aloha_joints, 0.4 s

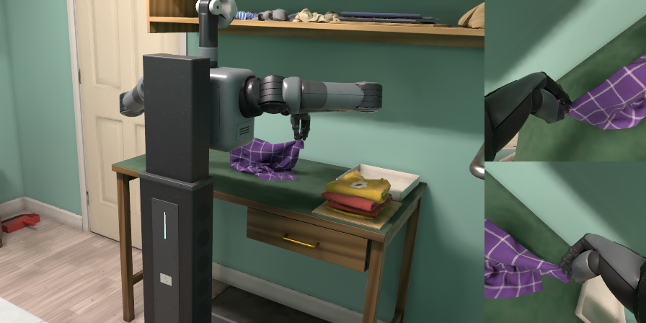R joints 65 73 -76 136 41 -69 83, 514 -111 176, 1 1 -100, 99 11 1, 0, tips 15 50 120, 24 55 124, 6 56 124, -13 51 121. L joints 23 65 -37 141 31 -87 69, 484 180 172, 0 1 -100, -100 -6 -1, 0, tips 16 -48 120, 24 -57 124, 6 -56 124, -13 -52 121. Torso joints 656. Base. Camera -1215 -900 637, 82 49 -29, 52 -85 3
[0.407, 1.129, -0.639, 2.461, 0.545, -1.520, 1.212, 0.00, 0.016, -0.048, 0.120, 0.024, -0.057, 0.124, 0.006, -0.056, 0.124, -0.013, -0.052, 0.121, 1.127, 1.280, -1.322, 2.376, 0.707, -1.205, 1.443, 0.00, 0.015, 0.050, 0.120, 0.024, 0.055, 0.124, 0.006, 0.056, 0.124, -0.013, 0.051, 0.121, 0.656, 0.000, 0.000, 0.000]

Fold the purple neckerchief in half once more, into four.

[0.475, 1.078, -0.685, 2.436, 0.555, -1.526, 1.171, 0.00, 0.021, -0.066, 0.111, 0.023, -0.041, 0.117, 0.006, -0.048, 0.121, -0.013, -0.053, 0.121, 1.081, 1.386, -1.305, 2.485, 0.688, -1.261, 1.543, 0.00, 0.021, 0.068, 0.110, 0.023, 0.041, 0.117, 0.006, 0.047, 0.120, -0.013, 0.051, 0.121, 0.656, 0.000, 0.000, 0.000]
